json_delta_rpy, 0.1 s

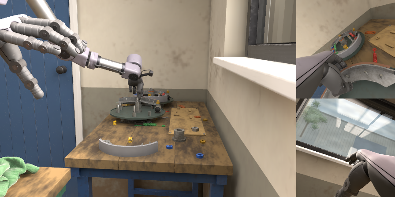R 381 -256 310, 70 26 -67, 71 -17 68, 96, tips 15 -12 123, 26 105 124, 5 106 125, -16 106 122, -40 102 103. L 377 699 74, 0 -1 -100, 5 -100 1, 34, tips 15 -22 124, 23 -70 126, 5 -70 125, -12 -43 56, -28 -40 51. Base. Camera 577 -676 346, -11 98 -19, 99 11 0

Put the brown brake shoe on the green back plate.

{"left": {"position": {"x": 0.3, "y": -0.3, "z": -2.1}, "grip": 0.19}}
